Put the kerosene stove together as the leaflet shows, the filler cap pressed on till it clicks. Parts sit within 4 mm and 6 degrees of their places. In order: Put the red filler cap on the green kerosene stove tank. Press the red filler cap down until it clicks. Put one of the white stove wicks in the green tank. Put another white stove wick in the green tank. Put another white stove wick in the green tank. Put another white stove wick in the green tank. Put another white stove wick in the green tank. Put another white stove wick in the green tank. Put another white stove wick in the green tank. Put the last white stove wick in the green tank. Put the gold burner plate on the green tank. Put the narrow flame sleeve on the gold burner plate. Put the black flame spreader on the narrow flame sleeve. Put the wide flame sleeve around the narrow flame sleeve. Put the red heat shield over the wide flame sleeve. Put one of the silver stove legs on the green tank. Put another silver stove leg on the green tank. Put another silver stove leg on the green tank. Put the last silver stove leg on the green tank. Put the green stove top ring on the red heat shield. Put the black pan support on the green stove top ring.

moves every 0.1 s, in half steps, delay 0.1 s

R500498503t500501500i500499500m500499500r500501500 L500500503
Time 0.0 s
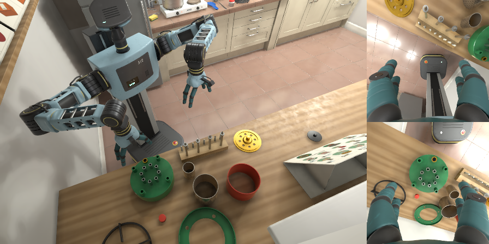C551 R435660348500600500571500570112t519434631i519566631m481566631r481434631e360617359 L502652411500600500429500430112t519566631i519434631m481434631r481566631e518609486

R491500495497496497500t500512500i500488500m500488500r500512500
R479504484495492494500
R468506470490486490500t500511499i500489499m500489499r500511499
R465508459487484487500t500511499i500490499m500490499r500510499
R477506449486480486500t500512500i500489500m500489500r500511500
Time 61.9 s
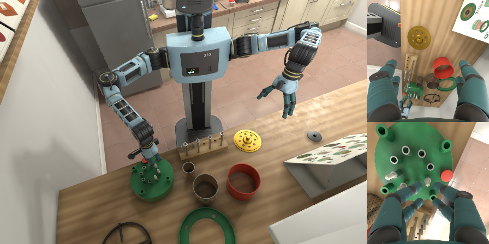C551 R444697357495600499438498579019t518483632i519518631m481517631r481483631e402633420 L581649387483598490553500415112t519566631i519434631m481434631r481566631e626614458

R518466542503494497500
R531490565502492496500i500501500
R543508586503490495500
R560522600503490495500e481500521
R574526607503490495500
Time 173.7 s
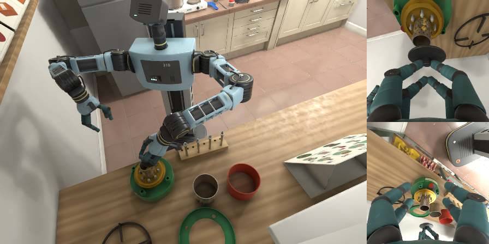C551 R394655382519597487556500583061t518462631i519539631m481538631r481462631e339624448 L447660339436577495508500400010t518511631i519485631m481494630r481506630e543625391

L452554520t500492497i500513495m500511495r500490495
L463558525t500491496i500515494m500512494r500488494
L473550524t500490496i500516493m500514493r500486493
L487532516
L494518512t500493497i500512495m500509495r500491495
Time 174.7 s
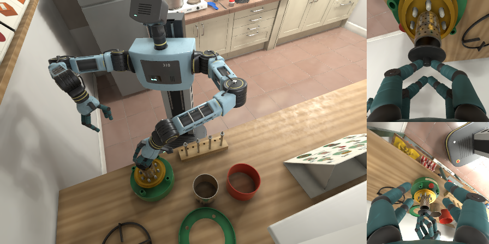C551 R394655382519597487556500583061t518462631i519539631m481538631r481462631e339624448 L438672343436576495508500400011t518512631i519485631m481494631r481506630e538629388

L503512500
L504518499
L503522500
L504520502
L504518502
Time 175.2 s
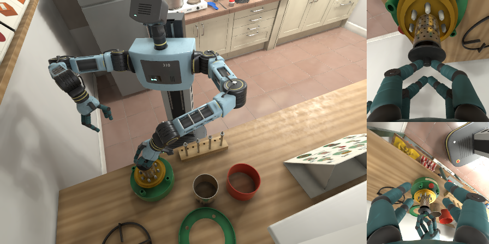C551 R394655382519597487556500583061t518462631i519539631m481538631r481462631e339624448 L438675343436576495508500400011t518512632i519485631m481494631r481506630e538630388

L503516503
L501516502
L501514502
hold
hold
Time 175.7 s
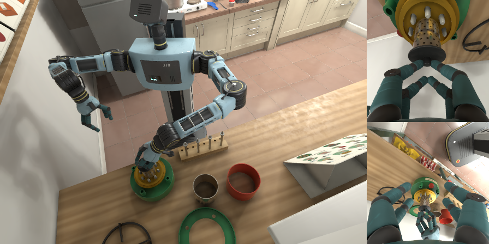C551 R394655382519597487556500583061t518462631i519539631m481538631r481462631e339624448 L438678343436576495508500400011t518512632i519485631m481494631r481506630e538632388

hold
hold
Lt500496498i500505498m500504498r500496498
Lt500499499i500502499m500501499r500499499
Lt500501500i500499500m500499500r500501500
Lt500503500i500497500m500497500r500503500
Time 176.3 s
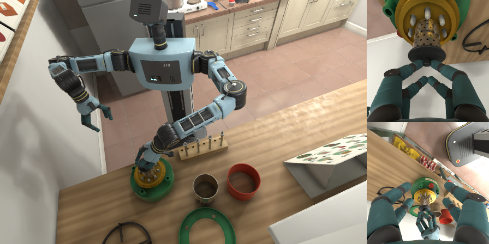C551 R394655382519597487556500583061t518462631i519539631m481538631r481462631e339624448 L438679343436576495508500400012t518512631i519484631m481493631r481507630e538632388

Lt500505500i500495500m500495500r500505500
Lt500508500i500492500m500488500r500511500
Lt500505500i500496500r500510500
Li500501500
L501496502r500504500
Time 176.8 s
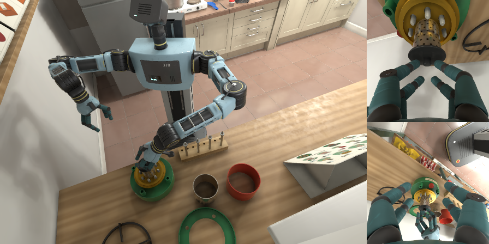C551 R394655382519597487556500583061t518462631i519539631m481538631r481462631e339624448 L438679343436576495508500400027t518520631i519477631m481482631r481517631e538632388

L501480502i500502500
L503462503
L507452502
L513452500500498497500t500506499i500494500m500494500r500506500
L532464495501498494500t500518499i500482500m500482500r500518500
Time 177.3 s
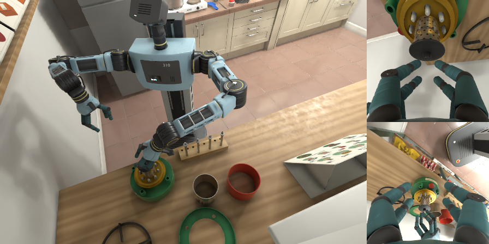C551 R394655382519597487556500583061t518462631i519539631m481538631r481462631e339624448 L438674343436577495508500400024t518520631i519480631m481480631r481520631e538630388

L554482490501494492500t500528500i500472500m500471500r500529500
L581504486502492486500t500532500i500465500m500464500r500536500
L603522481503490482500t500526501i500469500m500469500r500531500
L618536474504486476500i500480499
L626544468505484471500t500509499e538492518
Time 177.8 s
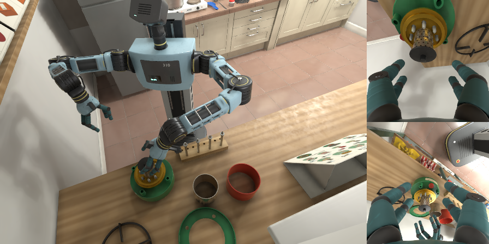C551 R394655382519597487556500583061t518462631i519539631m481538631r481462631e339624448 L449672341441581493512500401098t518557632i519443632m481443632r481557632e543627391

L626552462507480464500
L625556458510478458500
L623562458510478458500
L624568462510478461500
L623572468509482467500
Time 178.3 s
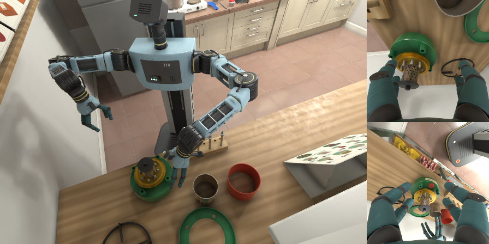C551 R394655382519597487556500583061t518462631i519539631m481538631r481462631e339624448 L474682333462592491524501403112t518566631i519434631m481434631r481566631e549626393

L622574473507484471500
L612570479507486477500
L600564484506488479500
L581552489505492483500
L561538492503494487500
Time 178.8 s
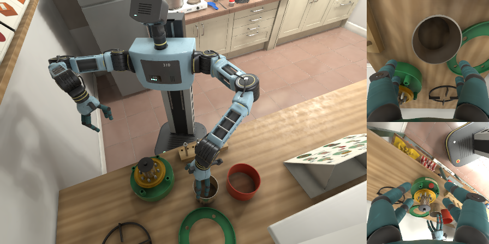C551 R394655382519597487556500583061t518462631i519539631m481538631r481462631e339624448 L499697327481598494536501407112t518566631i519434631m481434631r481566631e551631394

L539524497
hold
hold
hold
hold
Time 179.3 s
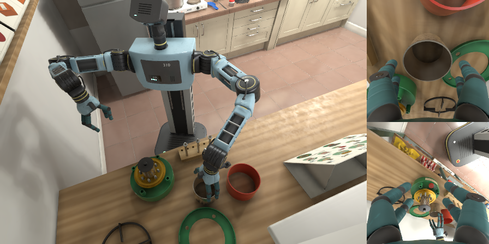C551 R394655382519597487556500583061t518462631i519539631m481538631r481462631e339624448 L505701326486599494537500407112t518566631i519434631m481434631r481566631e552632394

hold
hold
hold
L497496503
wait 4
L503512503
L503526503
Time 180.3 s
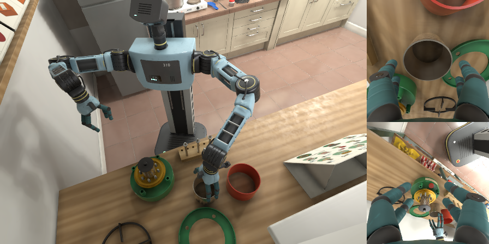C551 R394655382519597487556500583061t518462631i519539631m481538631r481462631e339624448 L505701326486599494537500407112t518566631i519434631m481434631r481566631e552632394

L503540503
L503546503
L501542502
L500534503t500495500i500505500m500505500r500495500
L500522503
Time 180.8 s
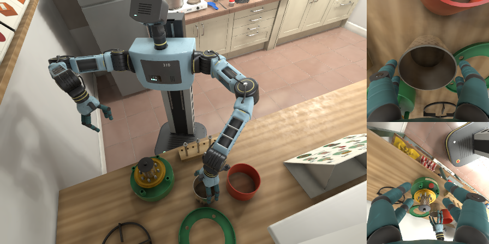C551 R394655382519597487556500583061t518462631i519539631m481538631r481462631e339624448 L505709326486599494537500407112t518566631i519434631m481434631r481566631e551634394

Lt500495500r500496500
Lt500498500i500499500m500499500r500496500
L501504502t500491502i500514503m500514503r500486503
Lt500481503i500531504m500531504r500471504
Lt500472503i500545502m500545502r500458502
hold
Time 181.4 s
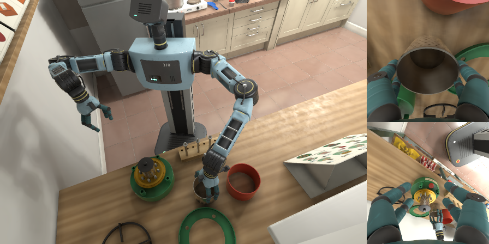C551 R394655382519597487556500583061t518462631i519539631m481538631r481462631e339624448 L505711326486599494537500407104t518559631i519439631m481439632r481560632e551636393

Lm500542501
L501494502m500541501
L501478502e500488500
L494458502e500474503
L482436507500502500500
L466420512500504500500
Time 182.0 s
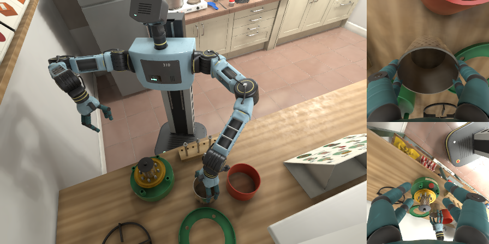C551 R394655382519597487556500583061t518462631i519539631m481538631r481462631e339623448 L505708326486599494537500407102t519559631i519441632m481441632r481559632e551634393

L447406514
L433396516500506500500
L423390519501506502500
L417388521501508502500
L411388523500508500500
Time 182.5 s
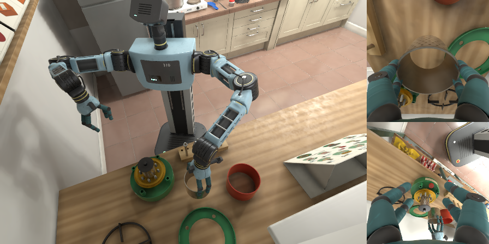C551 R394655382519597487556500583061t518462631i519539631m481538631r481462631e339624448 L495691328486599495535500406102t519559631i519441632m481441632r481559632e548626393

L409392524500508500500
L406392524500508500500
L403396527500510500500
L400400529500512500500
L398410533500512500500
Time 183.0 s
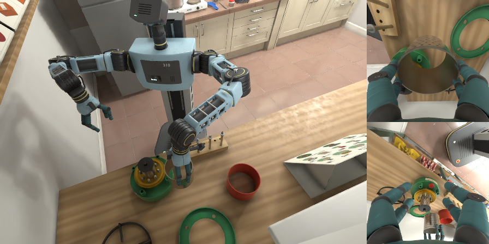C551 R394655382519597487556500583061t518462631i519539631m481538631r481462631e339624448 L477669333485599496530500404102t519559631i519441632m481441632r481559632e538618391

L395420536501514502500
L395438539500516503500
L395458539498518501500
L402482538498518501500
L411504530500518500500
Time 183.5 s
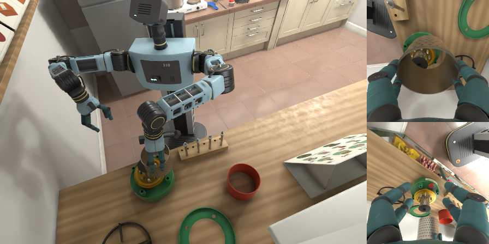C551 R394655382519597487556500583061t518462631i519539631m481538631r481462631e339624448 L456655339485599497520500402102t519559631i519441632m481441632r481559632e522612390

L426520523501518502500
L446530516498516501500
L465528510498512501500
hold
hold
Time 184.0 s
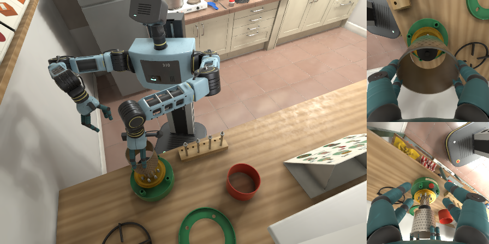C551 R393655382519597487556500583061t518462631i519539631m481538631r481462631e339624448 L441659343485599499508500400102t519559631i519441632m481441632r481559632e511614390

hold
hold
Li501541501m501541501r501458501
hold
L504500502
hold
hold
L504498502
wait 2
L503512503
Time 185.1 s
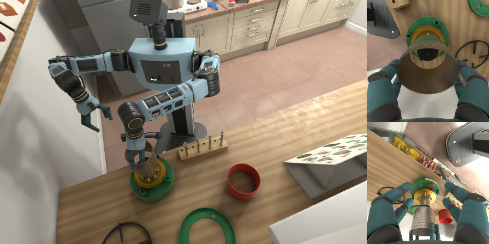C551 R394655382519597487556500583061t518462631i519539631m481538631r481462631e339624448 L441659343485599499507500400102t519559631i519441632m481441632r481559632e511614390

L502528506e502508496
L502546506t499473503i501541501m501540501r501458501e503512495
L504558505
L503566503
L503568503
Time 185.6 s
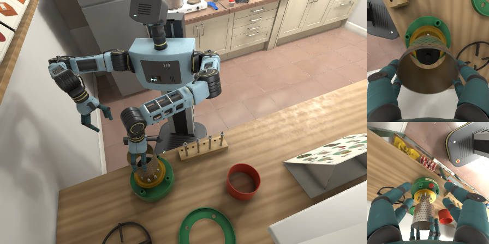C551 R394655382519597487556500583061t518462631i519539631m481538631r481462631e339624448 L441667344485599499507500400102t519559631i519441632m481441632r481559632e512616389

L503568503
L503566503i501541501m501540501r501458501
L503556503500500500500i501541501m501540501r501458501
L504546502i501541501m501540501r501458501
L503532500i501541501m501540501r501458501
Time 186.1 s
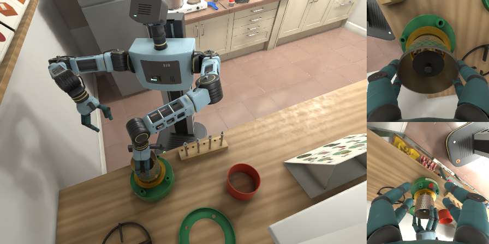C551 R394655382519597487556500583061t518462631i519539631m481538631r481462631e339624448 L441681344485599499507500400102t518559631i519441632m481441632r481559632e513622387

L503524503i501541501m501540501r501458501
L501518502i501541501m501540501r501458501
L503514503i501541501m501540501r501458501
L503510503i501541501m501540501r501458501
Li501541501m501540501r501458501
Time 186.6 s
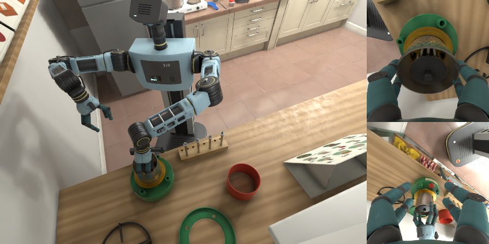C551 R394655382519597487556500583061t518462631i519539631m481538631r481462631e339624448 L441685344485599499507500400102t518559631i519441632m481441632r481559632e513623387

Li501541501m501540501r501458501
Li501541501m501540501r501458501
Li501540501m501540501r501458501
Li501540501m501540501r501458501
L503500500t500486502i501520503m501520503r501479503
Lt500501500i500500501m500501500r500501500
Lt500502500i500498500m500498500r500502500
Lt500504500i500497500m500497500r500504500
Lt500504501m500498501
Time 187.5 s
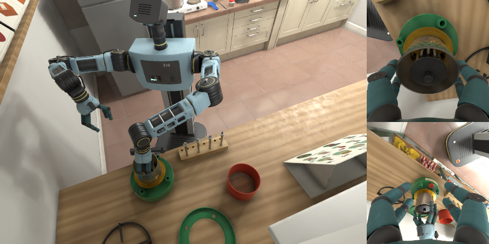C551 R394655382519597487556500583061t518462631i519539631m481538631r481462631e339624448 L441685344485599499507500400107t519561631i519438631m481438631r481562631e513624387

Li500499501
Lt500501500
hold
L503490503
L503472503
L504454502
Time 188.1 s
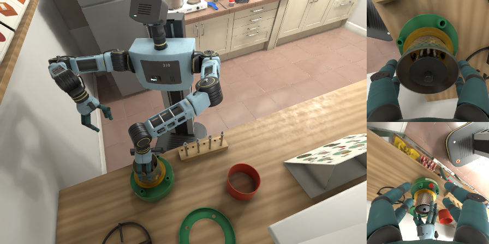C551 R394655382519597487556500583061t518462631i519539631m481538631r481462631e339624448 L441685344485599499507500400112t519565631i519435632m481436632r481564631e513623387

L507444502t500501500r500501500
L522444502501498494500i500499499m500499499
L549454504501494489500r500501500
L579466503502490483500m500498499r500501500
L608480503504484476500
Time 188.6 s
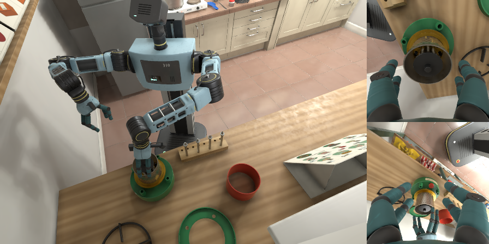C551 R393655382519597487556500583061t518462631i519539631m481538631r481462631e339624448 L444676344487599499508500400112t519566631i519435631m481435632r481565631e515619388

L628492502504480473500i500499500
L639502501506476472500
L644508497506472472500
L645516491507466474500e561494512
L645522486508462478500e558498512
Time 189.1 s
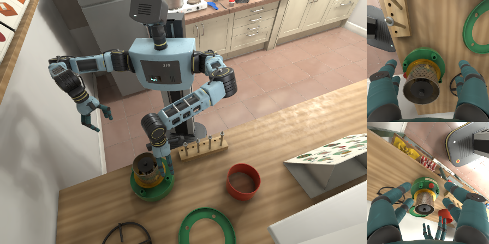C551 R394655382519597487556500583061t518462631i519539631m481538631r481462631e339624448 L470674344505600501524500403112t519566631i519434631m481434631r481566631e530615390

L644528481507456484500
L645534478506456488500
L642540478502460493500
L641546481502466499500
L638550484497470503500
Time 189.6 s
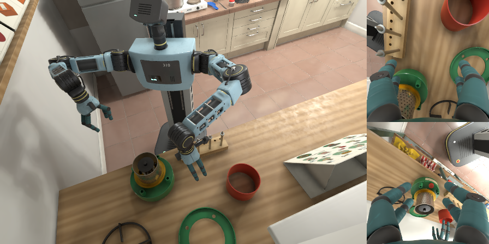C551 R394655382519597487556500583061t518462631i519539631m481538631r481462631e339624448 L495680340512599507547500412112t519566631i519434631m481434631r481566631e541617392

L640554485495474507500
L638556486493478508500
L636556488493480508500
L635556489492482509500
L628554489491484508500
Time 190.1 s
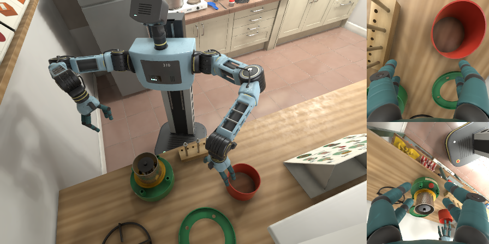C551 R394655382519597487556500583061t518462631i519539631m481538631r481462631e339624448 L522690336507600506562501422112t519566631i519434631m481434631r481566631e557623399

L616548491491486508500
L597540493491490508500e534518526
L576532495492492506500
L552520497
L528510500
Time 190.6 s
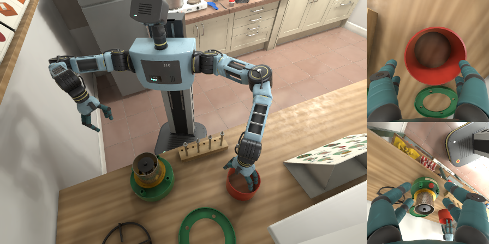C551 R394655382519597487556500583061t518462631i519539631m481538631r481462631e339624448 L544700334500600502569501428112t519566631i519434631m481434631r481566631e566628405

hold
hold
hold
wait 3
L496498501
hold
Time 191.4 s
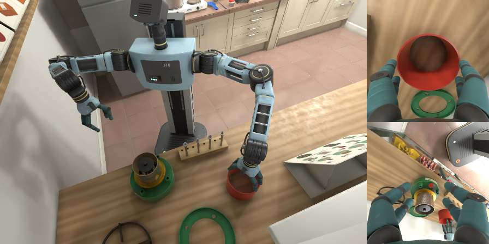C551 R394655382519597487556500583061t518462631i519539631m481538631r481462631e339624448 L548701334500600500570500428112t519566631i519434631m481434631r481566631e567629406

hold
hold
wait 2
Lt500505498i500495498m500495498r500505498
Lt500515493i500486493m500485493r500514493
Lt500523486i500477486m500477486r500523486
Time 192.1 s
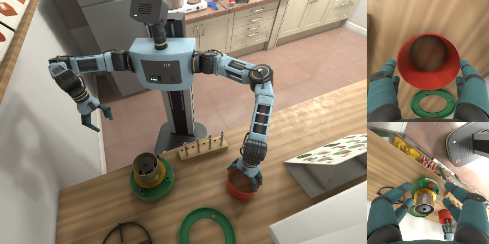C551 R394655382519597487556500583061t518462631i519539631m481538631r481462631e339624448 L547701333500600500570500428112t519572629i519429629m481429629r481571629e567629406

Lt500522484i500477484m500477484r500523484
Lr500516487
Li500492493
hold
hold
